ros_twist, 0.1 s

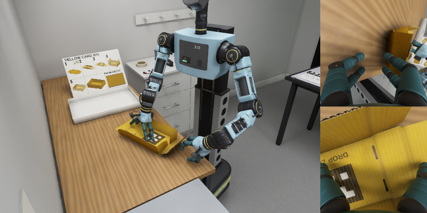R 480 -62 2, 29 -7 -95, -23 -97 0, 112, tips 19 -95 113, 19 94 113, -19 94 113, -19 -94 113. L 457 252 39, 5 -70 -71, 5 -71 71, 40, tips 19 28 131, 19 -28 131, -19 -28 131, -19 28 131. Base. Camera 1099 745 753, -60 -62 -50, -70 71 -4

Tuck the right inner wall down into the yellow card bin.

right_twist: {linear: {x: 0.000, y: 0.000, z: 0.000}, angular: {x: 0.00, y: 0.00, z: 0.00}}
right_gripper: {position: 0.112}
right_thumb: {thumb_x: 0.000, thumb_y: 0.000, thumb_z: 0.000}
right_index: {index_x: 0.000, index_y: 0.000, index_z: 0.000}
right_middle: {middle_x: 0.000, middle_y: 0.000, middle_z: 0.000}
right_ring: {ring_x: 0.000, ring_y: 0.000, ring_z: 0.000}
left_twist: {linear: {x: 0.006, y: -0.104, z: 0.035}, angular: {x: 0.00, y: 0.00, z: 0.00}}
left_gripper: {position: 0.040}
left_thumb: {thumb_x: 0.000, thumb_y: 0.000, thumb_z: 0.000}
left_index: {index_x: 0.000, index_y: 0.000, index_z: 0.000}
left_middle: {middle_x: 0.000, middle_y: 0.000, middle_z: 0.000}
left_ring: {ring_x: 0.000, ring_y: 0.000, ring_z: 0.000}
cmd_vel: {linear: {x: 0.000, y: 0.000}, angular: {z: 0.00}}
